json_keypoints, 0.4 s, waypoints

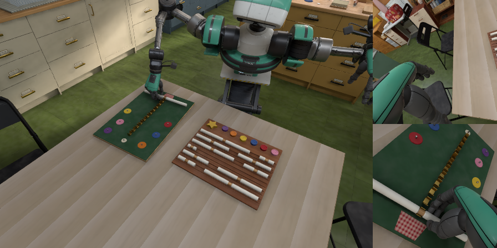R 326 -425 33, -33 12 -94, 92 -20 -35, 11, tips 15 34 125, 24 59 125, 6 60 125, -10 42 56, -22 41 51. L 454 366 318, 0 0 -100, -98 -18 0, 96, tips 15 12 123, 21 -106 124, 4 -106 125, -13 -107 122, -28 -104 102. Base. Camera 1214 -52 760, -69 -17 -70, -26 97 2
{"right": {"points": [365.3, -439.0, 145.0, 311.7, -421.8, 37.8, 339.9, -428.0, 27.2], "thumb": [15.2, 33.7, 124.6], "index": [24.0, 59.4, 125.3], "middle": [6.5, 59.6, 124.9], "ring": [-10.0, 41.9, 56.2], "little": [-21.8, 41.1, 51.0]}, "left": {"points": [453.7, 366.7, 437.9, 396.9, 355.7, 317.8, 510.9, 377.1, 317.9], "thumb": [15.1, 12.0, 123.1], "index": [21.1, -105.7, 124.2], "middle": [4.0, -106.2, 125.3], "ring": [-12.5, -106.9, 121.5], "little": [-28.1, -104.4, 102.2]}, "base": [0.0, 0.0, 0.000]}

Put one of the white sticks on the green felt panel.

{"right": {"points": [365.6, -439.0, 144.8, 309.6, -421.3, 38.6, 342.8, -428.5, 26.1], "thumb": [15.2, 30.8, 124.9], "index": [24.1, 63.0, 125.6], "middle": [6.6, 63.0, 125.2], "ring": [-10.1, 42.1, 56.0], "little": [-21.4, 41.1, 50.9]}, "left": {"points": [453.8, 366.7, 437.8, 397.0, 355.7, 317.8, 511.0, 377.2, 317.9]}}
